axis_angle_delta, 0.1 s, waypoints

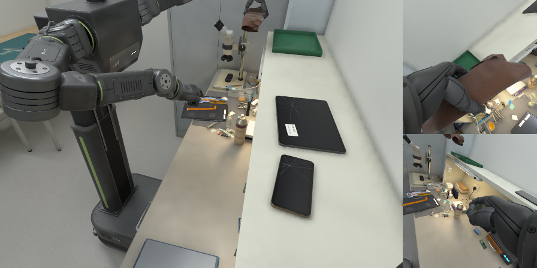R 400 -69 1084, -13 38 -92, 74 66 17, 0, tips 28 65 79, 24 92 102, 5 34 53, -8 32 49, -18 31 46. L 517 463 1254, -1 -17 -99, -100 3 1, 65, tips 14 2 104, 18 -79 105, 3 -72 105, -11 -72 102, -23 -84 88. Base. Camera 668 -749 1525, -24 75 -62, 95 32 1

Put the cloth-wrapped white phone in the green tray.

right position: 0.0 0.0 0.0; rotation: 0.13 0.09 0.99 0.1; thumb: 0.0 0.1 0.1; index: 0.0 0.0 0.0; middle: 0.0 0.0 0.2; ring: 0.0 0.0 0.0; little: 0.0 0.0 0.0
left position: 0.0 0.1 0.0; rotation: 0.45 0.01 -0.90 0.2; gripper: 4.9; thumb: -0.1 -1.7 0.1; index: 0.0 1.2 0.1; middle: 0.0 0.1 0.0; ring: 0.0 0.1 0.0; little: 0.0 0.0 0.0
base: 0.4 0.5 0.0
